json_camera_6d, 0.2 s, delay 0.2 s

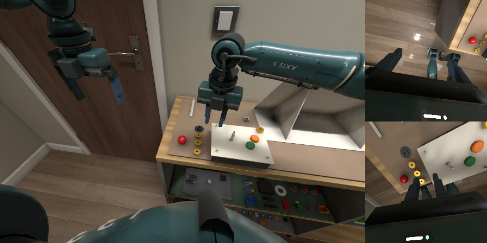R 100 -2 451, 1 72 69, 94 24 -25, 32. L -226 -66 386, 0 72 69, 99 11 -12, 110. Base. Camera 437, 0 -72 -69
{"right": {"position": [0.100, -0.002, 0.451], "rotation": [0.347, -0.648, 0.678, 0.938, 0.236, -0.255], "gripper": 0.032}, "left": {"position": [-0.226, -0.066, 0.386], "rotation": [0.161, -0.685, 0.711, 0.987, 0.113, -0.116], "gripper": 0.110}, "base": [0.000, 0.000, 0.000]}

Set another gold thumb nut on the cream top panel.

{"right": {"position": [0.057, 0.042, 0.487], "rotation": [0.044, -0.688, 0.724, 0.999, 0.030, -0.033], "gripper": 0.032}, "left": {"position": [-0.226, -0.066, 0.386], "rotation": [0.161, -0.685, 0.711, 0.987, 0.112, -0.116], "gripper": 0.110}, "base": [0.000, 0.000, 0.000]}
